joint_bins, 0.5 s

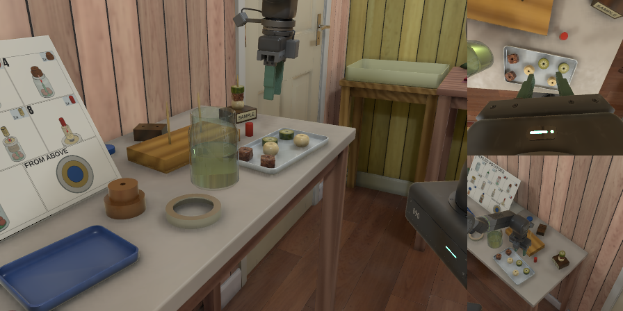R joints 29 26 91 1 59 -5, 427 -277 129, 6 -2 -100, -42 -91 -1, 44. Torso joints 435. Camera 551 628 340, -4 -93 -37, -100 5 -2

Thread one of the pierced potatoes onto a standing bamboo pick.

137 132 166 127 96 119 101 128
